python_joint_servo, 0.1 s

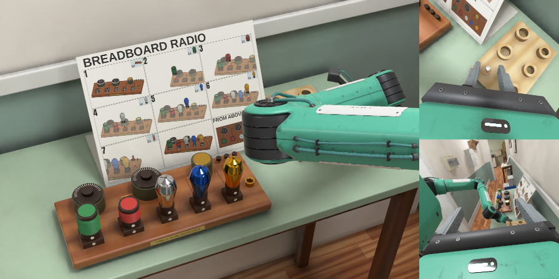R joints 27 37 8 119 -60 79 -29, 480 -226 461, 9 99 -7, 99 -10 -9, 110. L joints 70 28 -103 110 -154 91 113, 580 119 85, 62 25 -74, 36 -93 -1, 36. Torso joints 727. Camera -190 1024 1082, 59 -45 -67, -60 -80 1
right.servo_j([0.464, 0.646, 0.132, 2.071, -1.055, 1.379, -0.514])
right.gripper.move(0.110)
left.servo_j([1.229, 0.497, -1.802, 1.921, -2.692, 1.591, 1.964])
left.gripper.move(0.036)
torso.move(0.727)

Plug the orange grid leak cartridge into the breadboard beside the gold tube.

left.servo_j([1.224, 0.495, -1.805, 1.913, -2.697, 1.585, 1.965])
